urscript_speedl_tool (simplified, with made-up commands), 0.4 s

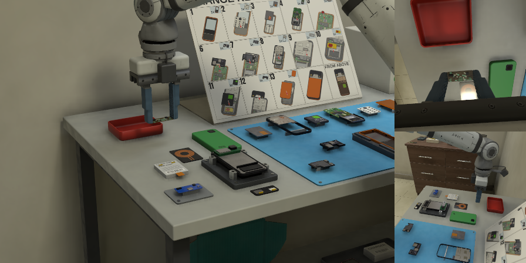R -76 426 1262, 1 100 -1, 89 0 46, 45. Camera 490, 0 34 94, 100 1 0

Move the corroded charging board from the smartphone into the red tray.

speedl(in_tool([0.170, -0.044, 0.007, 0.00, 0.00, 0.00]), a=5)
rq_move(174)
